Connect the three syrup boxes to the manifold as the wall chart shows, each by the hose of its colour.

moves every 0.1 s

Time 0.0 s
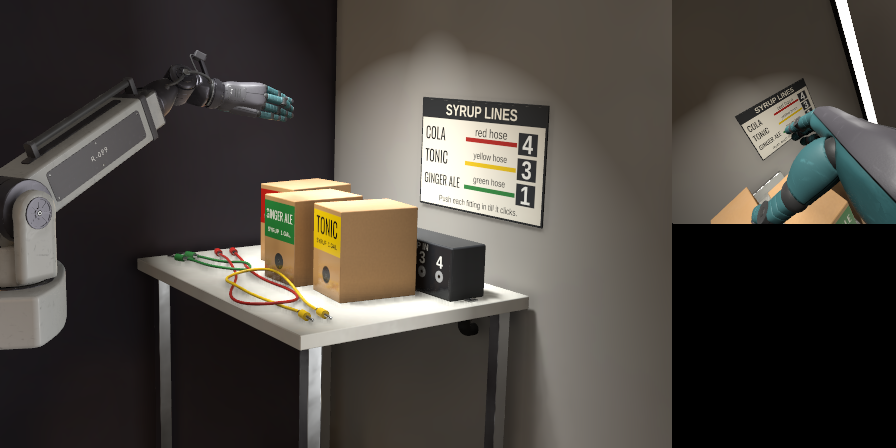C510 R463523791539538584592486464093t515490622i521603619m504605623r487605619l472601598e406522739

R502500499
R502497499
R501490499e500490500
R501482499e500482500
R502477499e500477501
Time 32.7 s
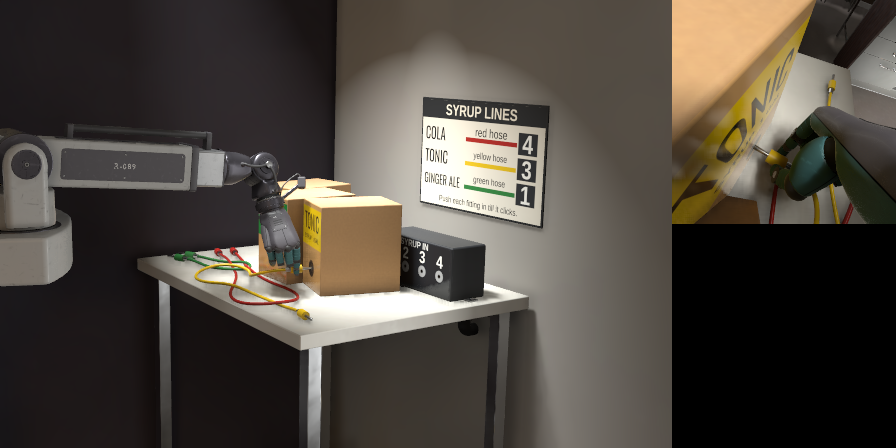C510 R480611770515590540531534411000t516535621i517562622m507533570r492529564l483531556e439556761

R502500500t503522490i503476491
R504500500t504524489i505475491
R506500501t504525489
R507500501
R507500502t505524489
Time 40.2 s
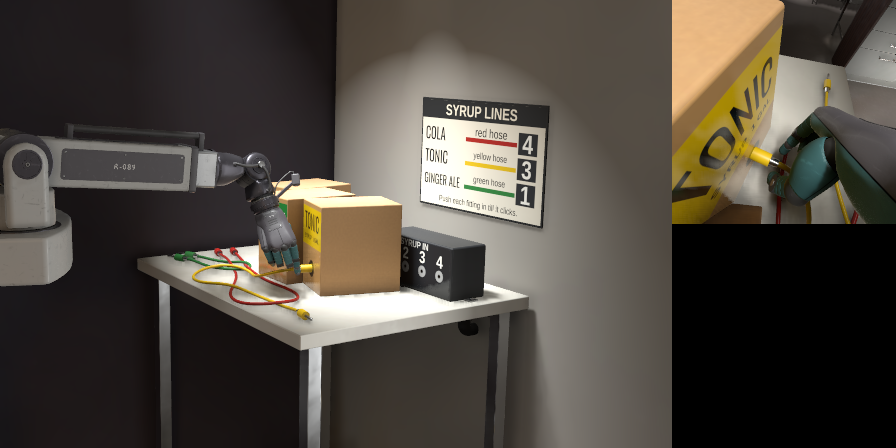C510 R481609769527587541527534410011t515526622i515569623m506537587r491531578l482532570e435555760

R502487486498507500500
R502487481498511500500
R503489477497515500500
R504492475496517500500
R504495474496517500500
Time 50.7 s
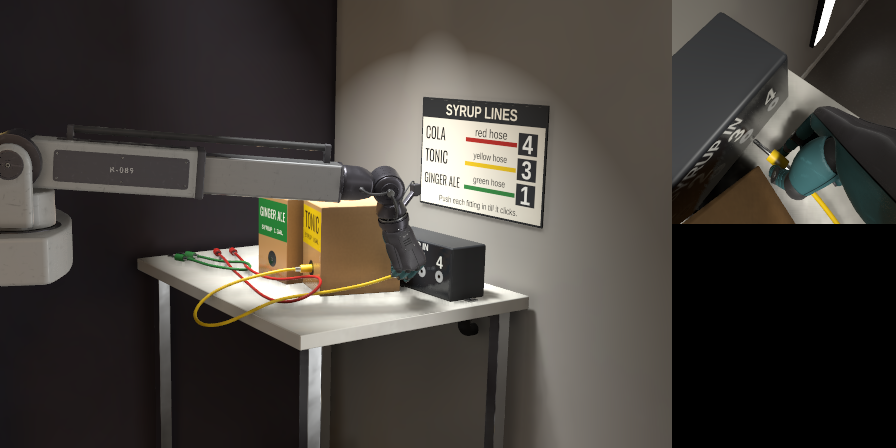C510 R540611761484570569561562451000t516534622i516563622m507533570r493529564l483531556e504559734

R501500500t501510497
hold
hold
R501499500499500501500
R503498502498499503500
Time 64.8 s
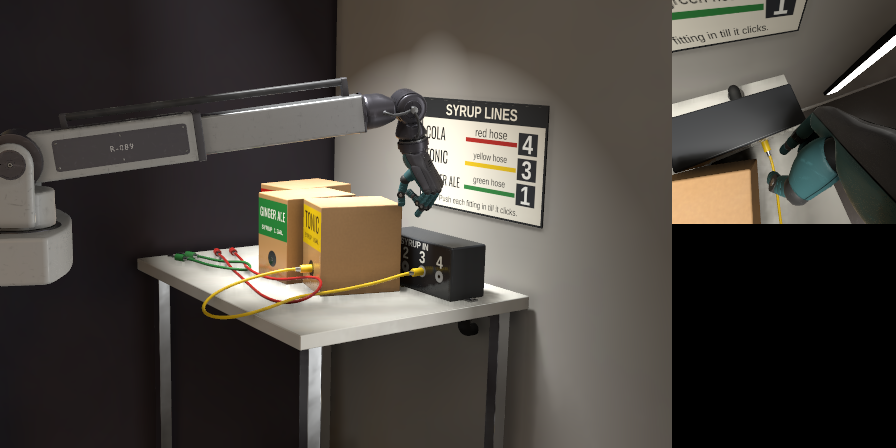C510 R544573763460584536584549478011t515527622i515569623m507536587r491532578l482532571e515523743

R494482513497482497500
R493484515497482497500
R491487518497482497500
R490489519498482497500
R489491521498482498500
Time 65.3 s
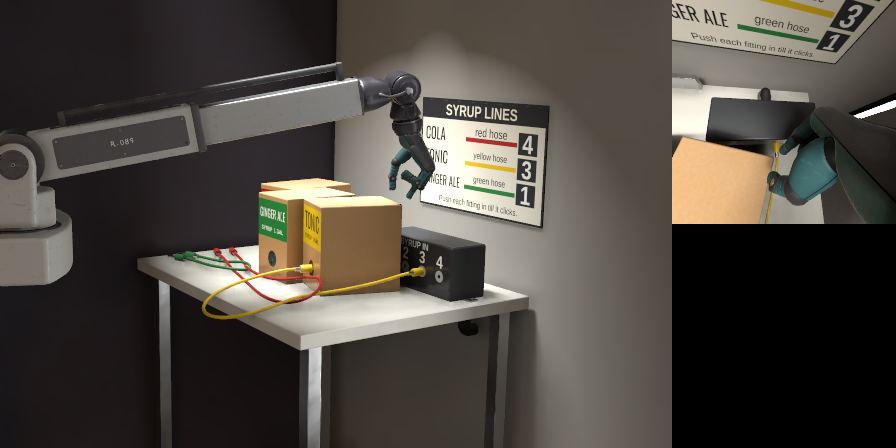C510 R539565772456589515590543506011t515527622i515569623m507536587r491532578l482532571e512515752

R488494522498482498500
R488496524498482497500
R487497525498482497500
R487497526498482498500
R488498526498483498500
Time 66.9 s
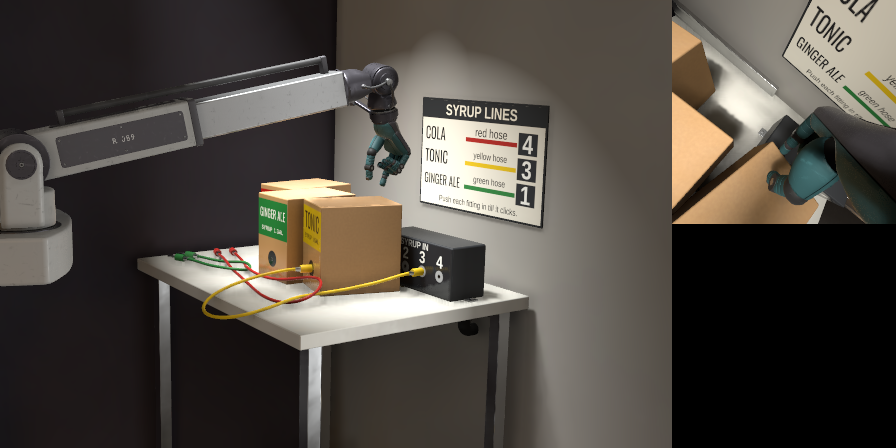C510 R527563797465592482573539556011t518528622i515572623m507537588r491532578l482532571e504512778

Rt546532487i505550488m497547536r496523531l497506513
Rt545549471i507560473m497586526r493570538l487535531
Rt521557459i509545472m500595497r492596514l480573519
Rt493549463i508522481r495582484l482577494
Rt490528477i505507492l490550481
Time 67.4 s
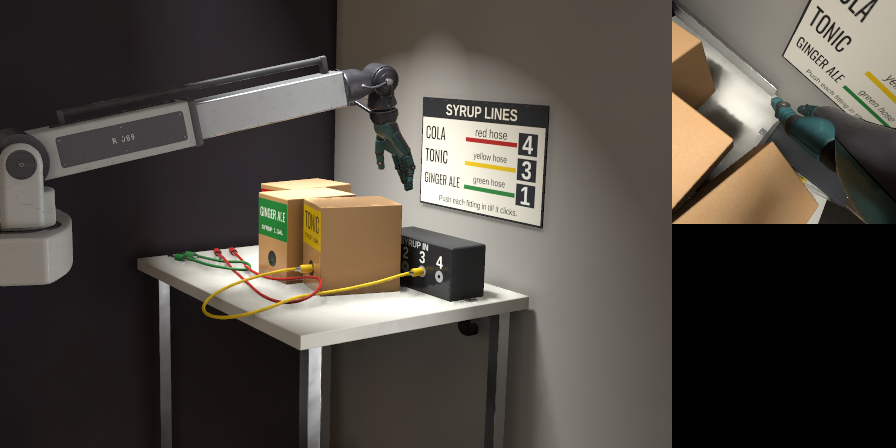C510 R527563797465592482573539555030t567592582i524638595m504637609r483625607l462600597e504512778

Rt494510491i502500500m500506495
Rt500500499i500487510m500494504r500501499
Rt502496504i498468517m500476512r502486511l501495504
Rt504495504i497459514m500460512r503467516l503479513
Rt503495505i498465505m500462506r503461512l505467513
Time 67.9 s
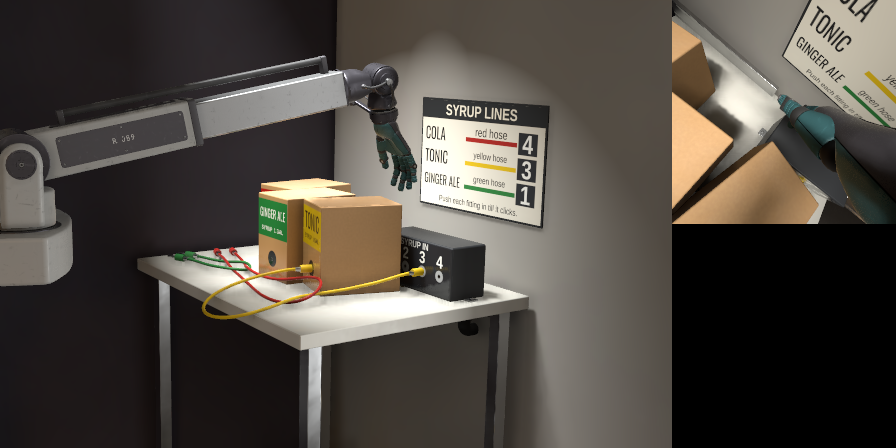C510 R527563797465592482573539555000t563598577i524602611m505611617r485615610l462605593e504512778

Rm500477501r502467505l505470507
Rt501498502i500491498m500488498l503481501
Ri500497499r501490499
Rl501495499
R500503499r500497499
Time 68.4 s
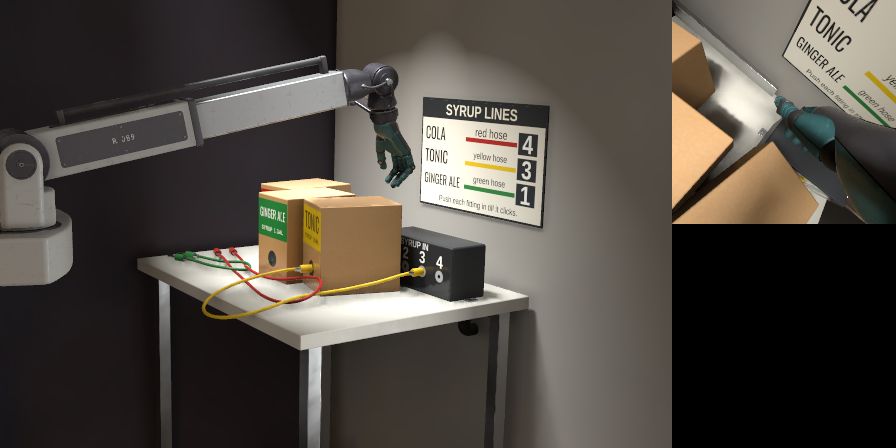C510 R527563797465592482573539555000t564596580i524589609m505593616r487588611l467578597e504512778

R500508499
R500517499l500499500
R500527499
R500533499
R499532498
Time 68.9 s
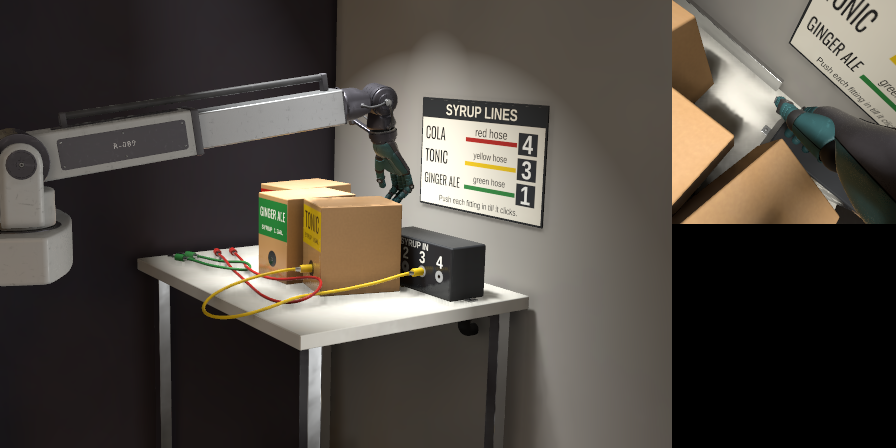C510 R527574797465592482573539555000t564596580i524589609m505593616r486587611l467577596e503522778

R495526496
R491516492
R487507488
R485502486
R483501484i500494501
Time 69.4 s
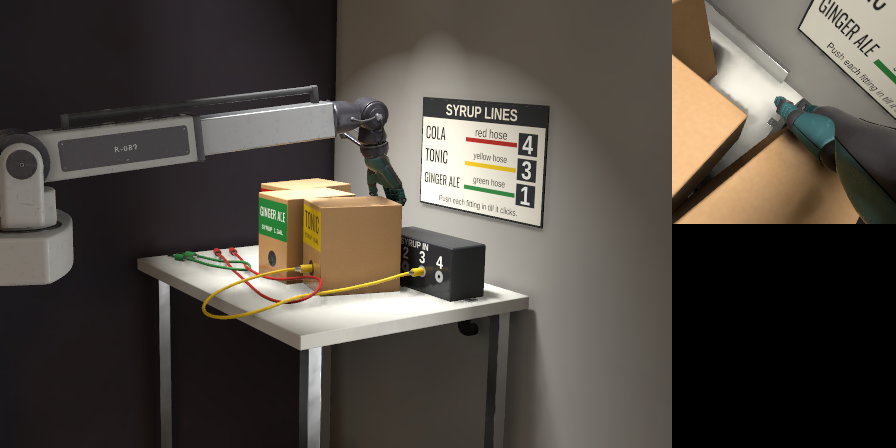C510 R522582793466593483574537556000t564596580i524600608m505598615r486590611l467577596e498529774

R480502481m500495501
R479502479i499484502m500493501r500496500
R481501480m500492501
R482501481i498482501m500492500r500496500
R483501481i498480501m500492500r500496500
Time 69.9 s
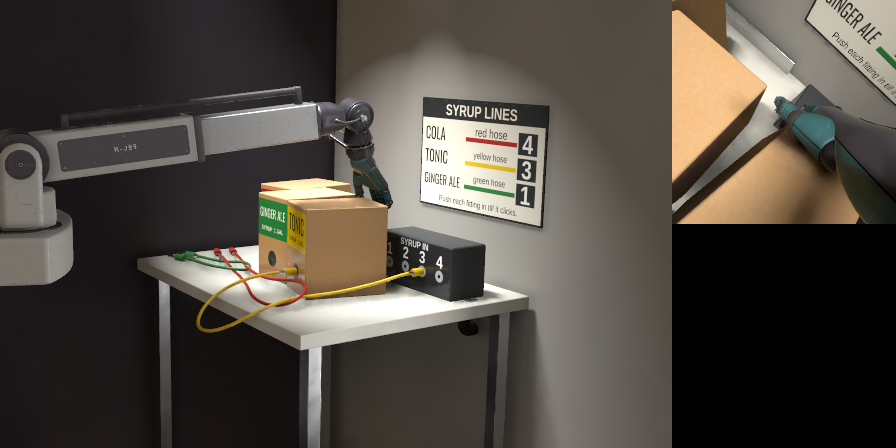C510 R513582785466592483574538556000t564596580i524597609m505595616r486587611l467577596e489529766

R484501482i498480500
R486500483i498479500m500493500
R490500488i498480499r500501500
R497500495
R502500499i499483498m500499500r500502500
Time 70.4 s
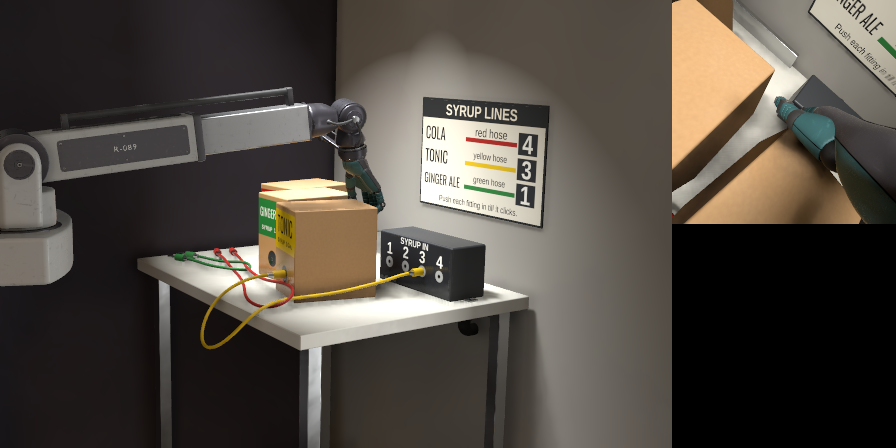C510 R510583781465592482574538556000t564596580i523587610m505588616r486586611l467577596e485530762

R504499501i499485498m500502500
R503499501m500504500
Ri499491498m500504500
Ri500494499
R499498499i500497499
Ri500498499
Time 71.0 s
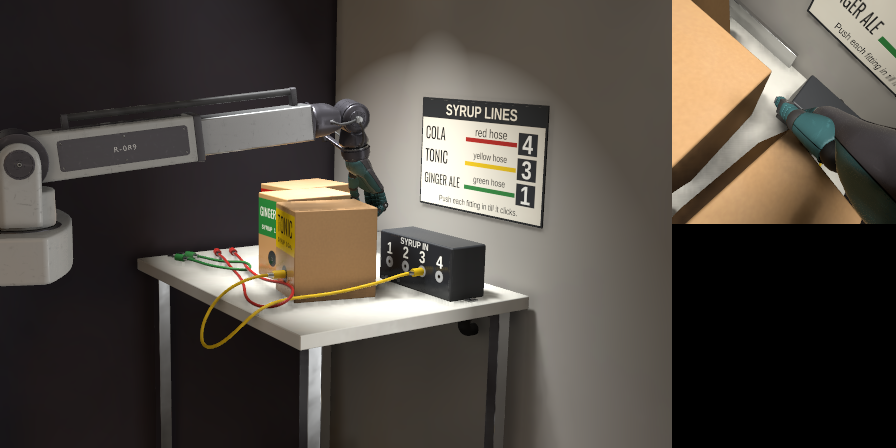C510 R511583781465592482574539555000t564596580i523581610m505592616r486587611l467577596e487530763

R499495499i500499499
R500490500i500500499
R501482500i500501500
R501472500i501503500
R501466500499498500500i501504501
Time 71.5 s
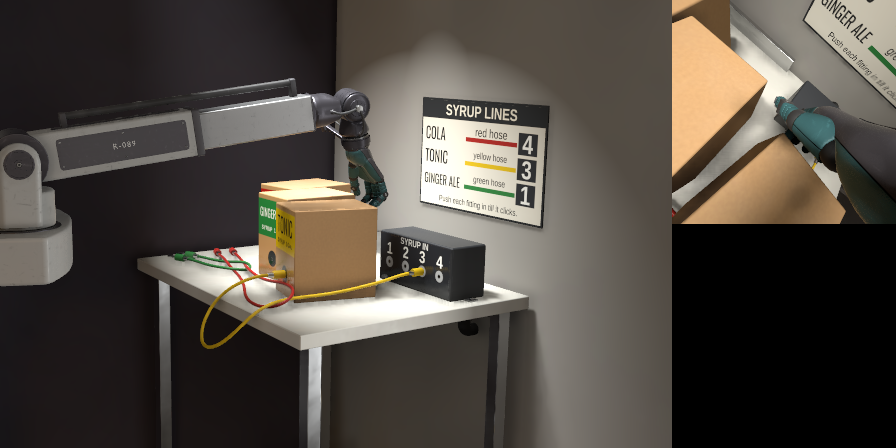C510 R511575782465592482574539555000t564596580i523583609m505592616r486587611l467577596e487523763

R500466500498496500500i501505501
R498474498496494499500
R496484497493491498500i500503500
R494491496492488497500
R493496496491486497500
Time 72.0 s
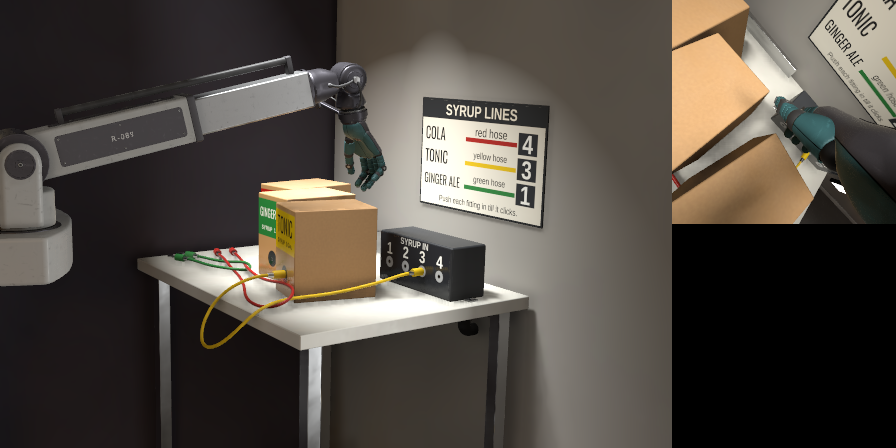C510 R509563780472591468567542562000t564596580i524589610m505592616r486587611l467577596e485512767

R492498495490486497500
R492499495490486496500
R491499495491485496500
R491498495491486496500
R492498495491486495500
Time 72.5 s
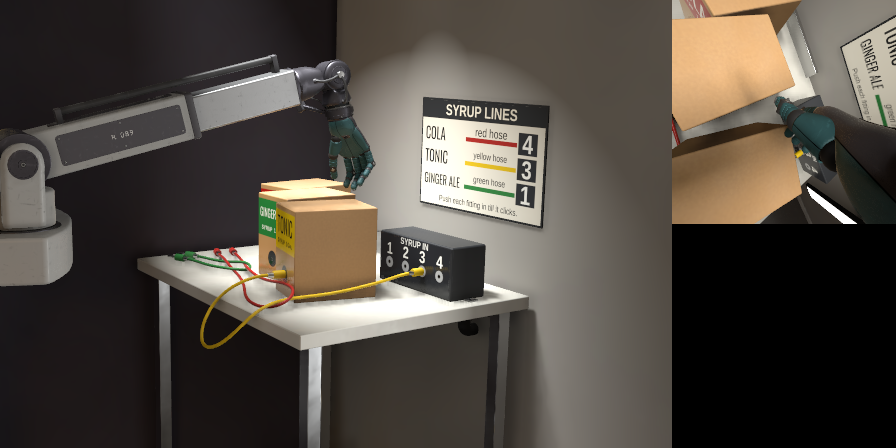C510 R505562778488585449553549569000t564596580i524589610m505592616r486587611l467577596e477512772

R492498495491485495500
R491498495492485496500
R491498495492486495500
R492498495492486495500
R491497495491486495500
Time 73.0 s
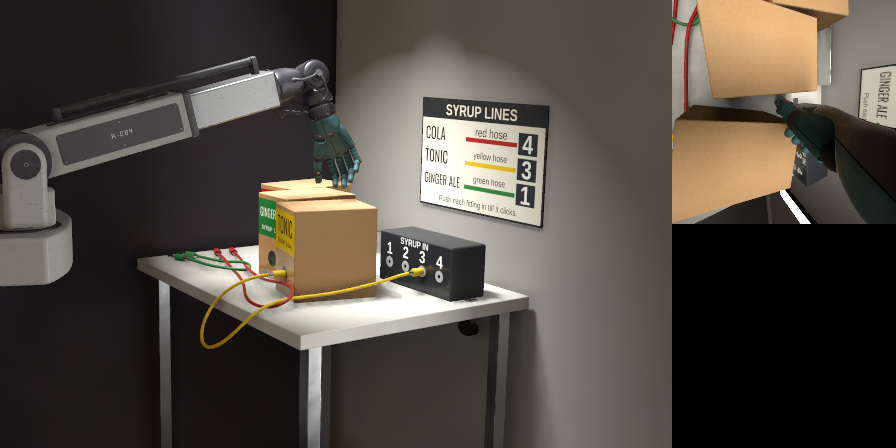C510 R501561775512575435539556573000t564596580i524589610m505592616r486587611l467577596e465513774

R491497494491486495500
R491497494492485495500
R490496495491485496500
R489494495491486496500
R489493495490487496500
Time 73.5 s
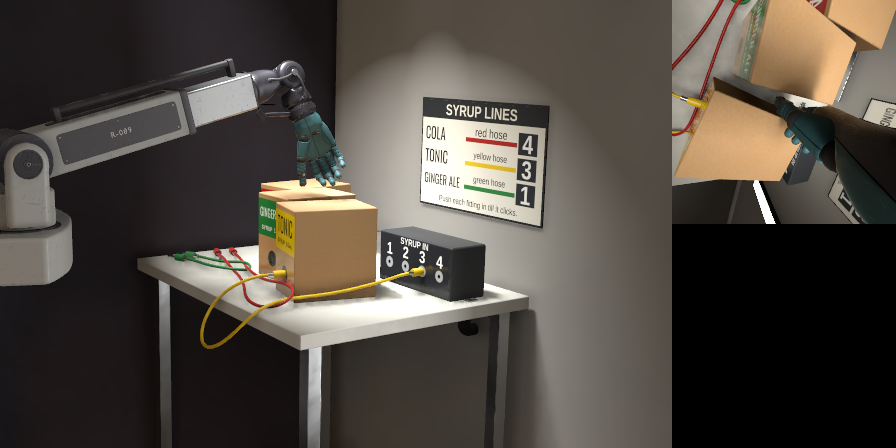C510 R496558772540560431522567571000t564596580i524589610m505592616r486587611l467577596e452514774

R489491495490487496500
R489489495490488497500
R489489495490489498500
R491491497492492499500
R494494497494495499500
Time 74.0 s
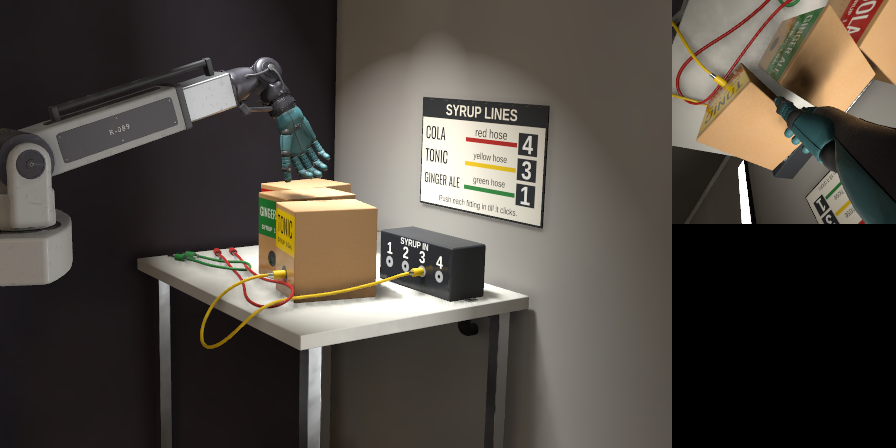C510 R490552770558545432512578561000t564596580i524589610m505592616r486587611l467577596e441513775

R498497498496497500500
R500499499
hold
hold
hold
Rt499501499i500508501m500504501r500501500
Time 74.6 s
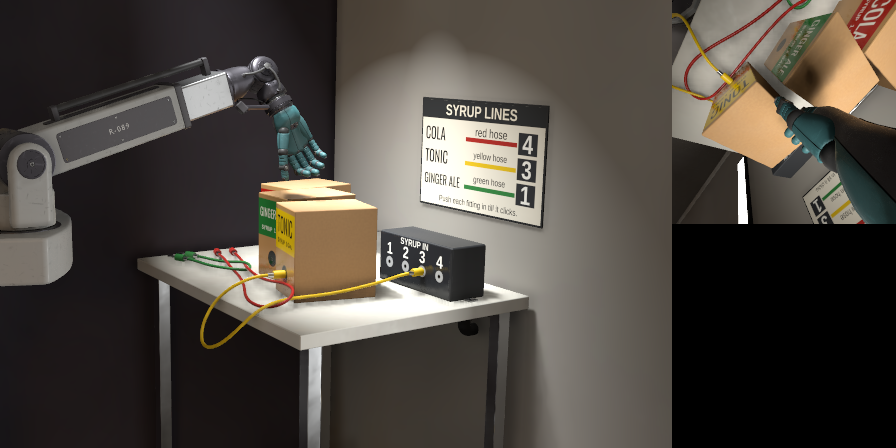C510 R489551770560542432510580559000t564596580i524589610m505593616r486587611l467577596e440513775

Rt497504498i501525500m500519501r500509501l499503500
Rt496505496i502537493m500537496r498528500l498516500
Rt495506496i502537486m499543488r497539493l495531494
Rt493505497i502523486m499533484r497539485l495534488
Rm500518486r498524485l496524487
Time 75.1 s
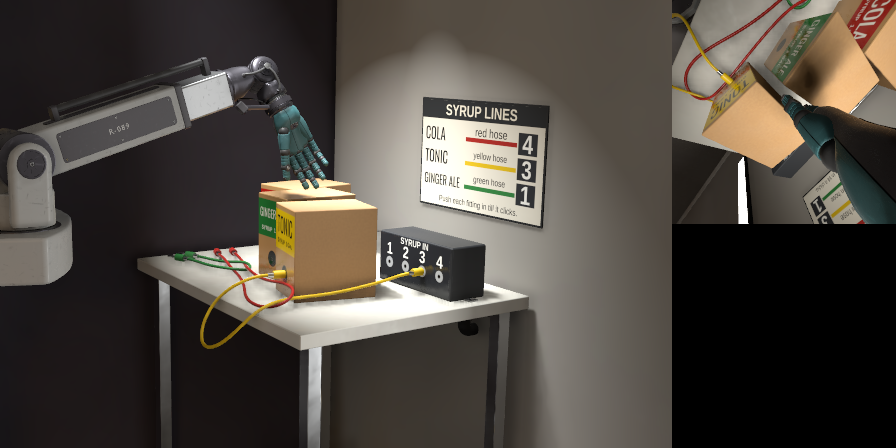C510 R489551770560542432510580559021t557603575i526636598m504643605r483633602l462611589e440513775

Ri501504495m500509491l498513490
Ri500503497m500505494r500504495
Ri500503497m500503497r500503497
R501504498i500503497r500503497l500501499
R501510497501500500500i500502497r500503497
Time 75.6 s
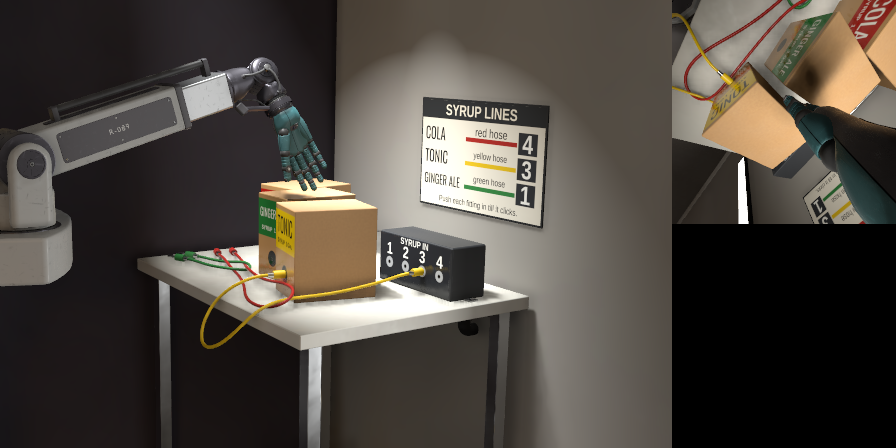C510 R489552770560542432510580559026t555604575i527640592m504650597r482641594l461620581e440514775

R502517496501500499500
R502522496
R501523498
R501523499
R500523499
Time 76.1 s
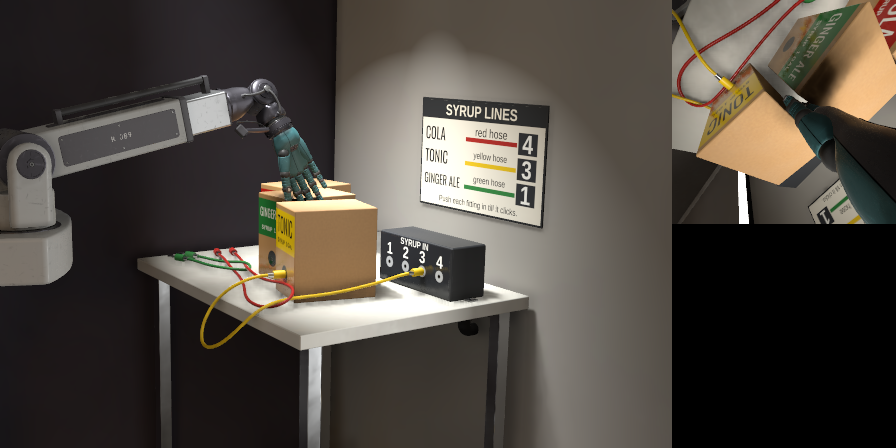C510 R489564769560542432511580559027t555604575i527641591m504650597r482642592l461620581e439524774

R501521499
R501516498
R502510498m501501498
R504505494
R506502490i501500500
